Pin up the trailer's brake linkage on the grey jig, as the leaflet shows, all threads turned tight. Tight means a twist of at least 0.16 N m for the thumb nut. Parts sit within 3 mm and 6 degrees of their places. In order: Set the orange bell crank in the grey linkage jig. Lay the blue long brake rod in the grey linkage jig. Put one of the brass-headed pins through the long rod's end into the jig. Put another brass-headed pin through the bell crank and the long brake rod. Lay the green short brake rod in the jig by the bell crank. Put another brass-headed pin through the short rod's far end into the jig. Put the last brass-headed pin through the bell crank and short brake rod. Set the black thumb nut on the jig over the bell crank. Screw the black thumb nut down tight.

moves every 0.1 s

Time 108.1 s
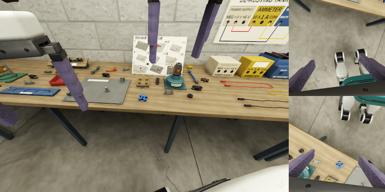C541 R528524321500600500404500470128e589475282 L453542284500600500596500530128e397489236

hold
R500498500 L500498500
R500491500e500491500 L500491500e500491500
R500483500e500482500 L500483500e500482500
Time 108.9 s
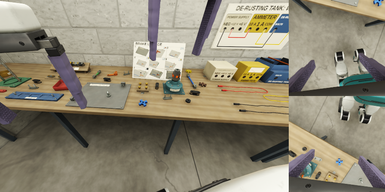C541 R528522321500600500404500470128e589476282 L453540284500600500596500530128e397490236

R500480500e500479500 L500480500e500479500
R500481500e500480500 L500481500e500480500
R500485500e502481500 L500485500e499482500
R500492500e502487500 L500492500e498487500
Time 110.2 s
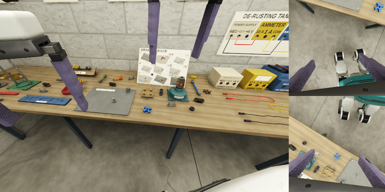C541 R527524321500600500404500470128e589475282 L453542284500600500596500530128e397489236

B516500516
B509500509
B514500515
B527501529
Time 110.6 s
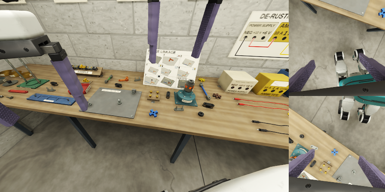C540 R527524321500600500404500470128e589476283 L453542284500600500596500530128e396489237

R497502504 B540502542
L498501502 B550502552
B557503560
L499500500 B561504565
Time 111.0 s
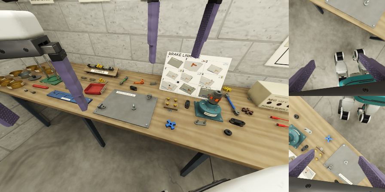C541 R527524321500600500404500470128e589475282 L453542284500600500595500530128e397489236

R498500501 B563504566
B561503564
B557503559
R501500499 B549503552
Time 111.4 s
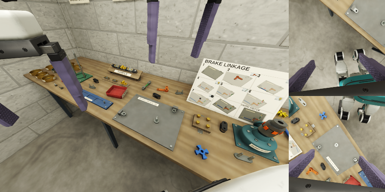C541 R527524321500600500404500470128e589475282 L453542284500600500595500530128e397489236

B540502543
B529501531
B517500518
R502499498
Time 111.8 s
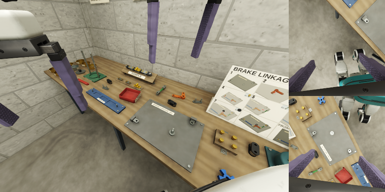C541 R527524321500600500404500470128e589475281 L453542284500600500596500530128e397489235

R502499498 L502499499
hold
hold
L499501501
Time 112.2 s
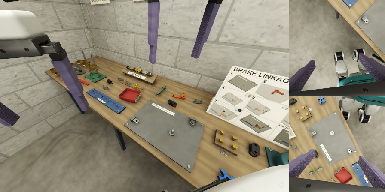C541 R528524321500600500404500470128e589475282 L453542284500600500596500530128e397489236

hold
hold
hold
R505508507500511500460e505507507 L487503496
R511516514500523500460e511514514 L472505490
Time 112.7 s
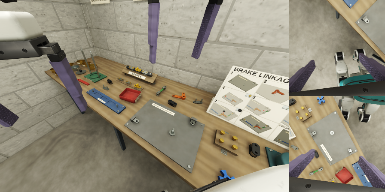C541 R528525322500600500403500477128e590477283 L451543284500600500596500530128e395490235

R516522521500532500460e513515513 L459507486
R519526524500539500460e513515511 L451509484
R520528525500542500460e513516510 L447510482
R521529527500542500460e513518512 L446510482
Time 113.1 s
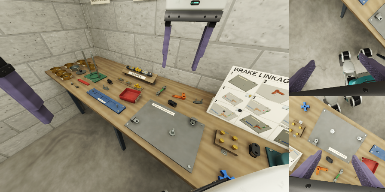C541 R536536332500600500405500532088e596483288 L431547277501600500596499530128e383500222

R521529527500542500460e511517511 L446510482
R520528526501543500460e510518511 L446510481
R520528526501543499479e508516509 L447509482
R521528526500542500500e508518510 L451509484
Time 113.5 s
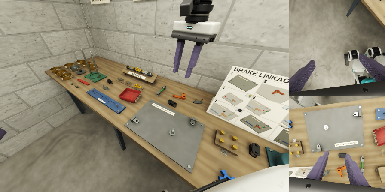C541 R545549343500600500444500583048e600491293 L407551269501600500596499529128e376513207

R521529526500542500500e508520511 L462507487
R521529527501542500500e506520511 L474504491
R520528527501542500500e506521511 L487502496
R520528526500543500500e503519511 L496501499
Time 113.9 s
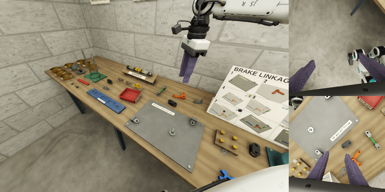C541 R554561355500600500504500600046e603500298 L395553264501600500596499530128e374519200

R521529526500543500500e502520511
R520529526501542500500e500519511
R520528526501542499500e498517509
R521528526501542499500e497518510
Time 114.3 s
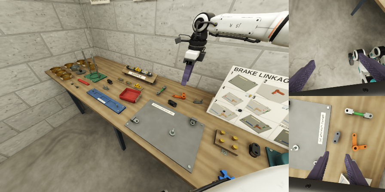C541 R563574366500600499564500577046e603508303 L395553264500600500596500530128e374519201

R520529527501542500500
R520529527501542500500
R520528526501542500500
R520528526501542500500
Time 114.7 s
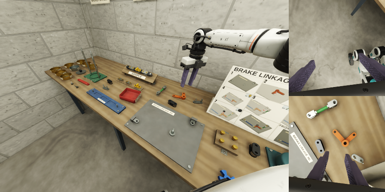C541 R572587378500600500597500523046e599516308 L395553264500600500596500530128e374519201

R520528526500542500500e483524514
R518527524500538499500e479525514
R513525516501526499500e485517510
R506520509501513500500e492513505
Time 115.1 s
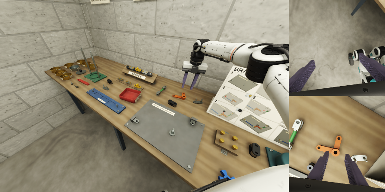C541 R580599387500600499595500469046e591525314 L395553264500600500596500530128e374519200

R502511503501504500500
R500504501
hold
hold
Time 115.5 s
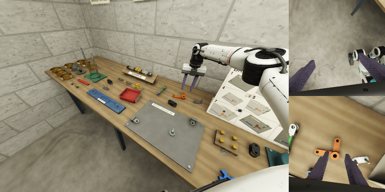C541 R580602388500600500594500466046e590527314 L395553264500600500596500530128e374519201

R500514504500501500500
R501529508
R500533508500501500500
R500528506
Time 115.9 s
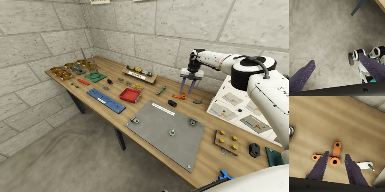C541 R581612391500600500593500464046e585534316 L395553264500600500596500530128e374519200

R500522503
R500517501
R500510501
hold
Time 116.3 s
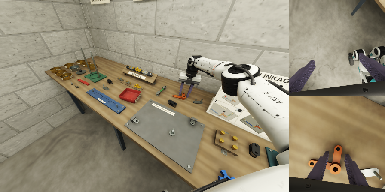C541 R581619391500600500593500464046e582540317 L395553264500600500596500530128e374519200

R500500500500501500500
R500499500500501500460
R500499500500500500460
R500500500500500500460
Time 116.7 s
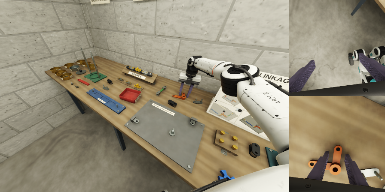C541 R581619392500600500593500463046e582540317 L395553264500600500596500530128e374519201

hold
R500500500500500500475
hold
hold
hold
